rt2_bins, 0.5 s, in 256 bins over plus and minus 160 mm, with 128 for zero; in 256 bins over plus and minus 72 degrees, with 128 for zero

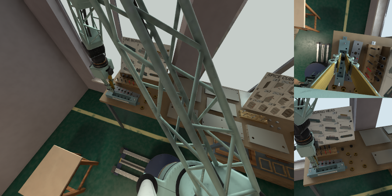R 445 667 126, 0 0 -100, 100 0 0, 17. Base. Camera 46 233 781, 52 18 -84, 33 -94 0

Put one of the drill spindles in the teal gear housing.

0 128 128 118 128 128 128 255 128 128 128
